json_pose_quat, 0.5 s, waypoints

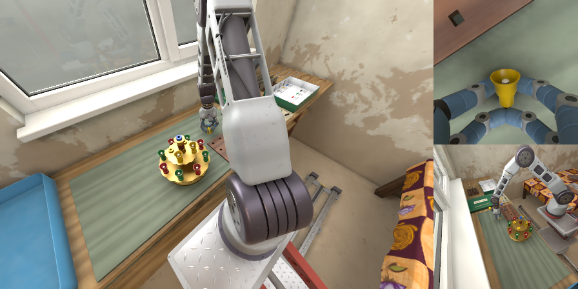R 754 -260 36, 0 0 -100, 49 87 0, 18, tips 18 -16 146, 18 17 146, -18 4 141, -18 -5 141. Base. Head -43 49. Camera 260 137 617, 48 -45 -76, -68 -73 0
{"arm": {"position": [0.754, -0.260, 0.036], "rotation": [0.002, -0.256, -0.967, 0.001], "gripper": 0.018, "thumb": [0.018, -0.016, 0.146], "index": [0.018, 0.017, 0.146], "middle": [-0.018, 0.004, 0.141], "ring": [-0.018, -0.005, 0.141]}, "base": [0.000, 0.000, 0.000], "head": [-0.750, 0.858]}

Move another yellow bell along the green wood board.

{"arm": {"position": [0.754, -0.259, 0.032], "gripper": 0.003, "thumb": [0.018, 0.022, 0.120], "index": [0.018, -0.036, 0.103], "middle": [-0.018, -0.034, 0.109], "ring": [-0.018, 0.033, 0.109]}}
